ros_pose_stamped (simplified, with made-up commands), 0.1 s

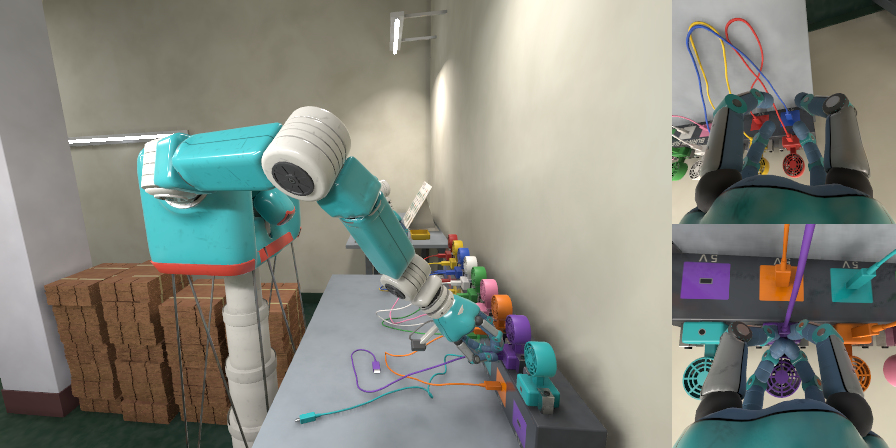R 608 -217 110, 73 10 -67, 37 76 53, 5, tips 0 -13 120, 13 0 121, 0 5 116, -3 0 116. L 409 426 135, 34 -6 -94, -51 82 -24, 35, tips 0 24 123, 24 0 123, 0 -24 123, -24 0 123. Base. Camera 467 -827 465, -22 96 -19, 97 22 -5
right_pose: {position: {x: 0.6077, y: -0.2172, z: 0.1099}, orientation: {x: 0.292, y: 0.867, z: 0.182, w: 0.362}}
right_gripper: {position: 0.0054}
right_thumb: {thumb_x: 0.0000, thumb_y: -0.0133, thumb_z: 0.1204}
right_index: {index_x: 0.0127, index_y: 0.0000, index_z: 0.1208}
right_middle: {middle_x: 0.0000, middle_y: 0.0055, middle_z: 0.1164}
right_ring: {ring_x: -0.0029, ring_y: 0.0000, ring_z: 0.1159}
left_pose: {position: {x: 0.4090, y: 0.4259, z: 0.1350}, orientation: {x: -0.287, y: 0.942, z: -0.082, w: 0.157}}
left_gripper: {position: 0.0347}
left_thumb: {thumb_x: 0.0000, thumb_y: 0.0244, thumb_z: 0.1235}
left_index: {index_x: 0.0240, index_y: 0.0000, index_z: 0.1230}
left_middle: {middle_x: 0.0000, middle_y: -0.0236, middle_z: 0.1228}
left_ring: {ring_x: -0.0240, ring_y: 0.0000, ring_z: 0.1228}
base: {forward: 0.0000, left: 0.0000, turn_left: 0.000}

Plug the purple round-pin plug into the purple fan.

right_pose: {position: {x: 0.6200, y: -0.2160, z: 0.1111}, orientation: {x: 0.288, y: 0.858, z: 0.190, w: 0.380}}
right_gripper: {position: 0.0000}
right_thumb: {thumb_x: 0.0000, thumb_y: 0.0176, thumb_z: 0.0924}
right_index: {index_x: -0.0283, index_y: 0.0000, index_z: 0.0748}
right_middle: {middle_x: 0.0000, middle_y: -0.0265, middle_z: 0.0814}
right_ring: {ring_x: 0.0269, ring_y: 0.0000, ring_z: 0.0810}
left_pose: {position: {x: 0.4109, y: 0.4262, z: 0.1339}, orientation: {x: -0.287, y: 0.942, z: -0.082, w: 0.155}}
left_gripper: {position: 0.0350}
left_thumb: {thumb_x: 0.0000, thumb_y: 0.0246, thumb_z: 0.1235}
left_index: {index_x: 0.0244, index_y: 0.0000, index_z: 0.1231}
left_middle: {middle_x: 0.0000, middle_y: -0.0240, middle_z: 0.1229}
left_ring: {ring_x: -0.0244, ring_y: 0.0000, ring_z: 0.1229}
base: {forward: -0.0001, left: 0.0000, turn_left: 0.000}
